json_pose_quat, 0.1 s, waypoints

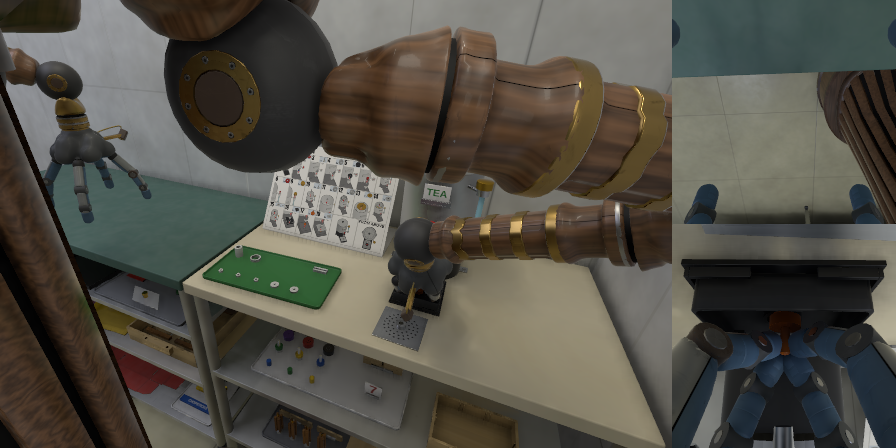R 552 -345 49, 67 0 -74, 52 71 47, 3, tips 0 -15 178, 16 1 178, 2 8 177, -9 -2 178. L 354 474 189, 1 0 -100, 68 -74 0, 195, tips 0 110 179, 110 0 179, 0 -110 179, -110 0 179. Base. Camera -147 -403 548, 82 34 -46, 39 -92 2
{"right": {"position": [0.552, -0.345, 0.049], "rotation": [0.332, 0.355, 0.863, 0.137], "gripper": 0.003, "thumb": [0.000, -0.015, 0.178], "index": [0.016, 0.001, 0.178], "middle": [0.002, 0.008, 0.177], "ring": [-0.009, -0.002, 0.178]}, "left": {"position": [0.354, 0.474, 0.189], "rotation": [0.000, -0.932, -0.363, -0.004], "gripper": 0.195, "thumb": [0.000, 0.110, 0.179], "index": [0.110, 0.000, 0.179], "middle": [0.000, -0.110, 0.179], "ring": [-0.110, 0.000, 0.179]}, "base": [0.000, 0.000, 0.000]}

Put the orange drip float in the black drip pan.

{"right": {"position": [0.552, -0.346, 0.049], "gripper": 0.000, "thumb": [0.000, -0.014, 0.177], "index": [0.015, 0.000, 0.177], "middle": [0.002, 0.006, 0.176], "ring": [-0.008, -0.001, 0.177]}, "left": {"position": [0.354, 0.475, 0.188]}}
